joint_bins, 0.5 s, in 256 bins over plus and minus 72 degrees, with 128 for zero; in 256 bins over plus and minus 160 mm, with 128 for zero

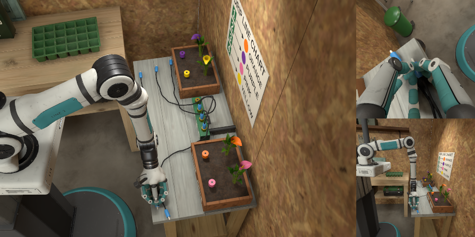R joints -21 69 108 -75 43 -4, 465 -18 18, 11 -67 -74, -11 73 -68, 11, tips 0 -10 144, 9 -3 144, 13 9 145, -12 7 144, -10 -4 143. Torso joints 871. Base. Camera 573 -483 1342, -1 54 -84, 100 0 -2

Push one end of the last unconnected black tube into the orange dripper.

130 116 136 131 124 128 0 128 128 128 128 128 128 128 128 128 128 128 128 128 128 128 128 128 128 128
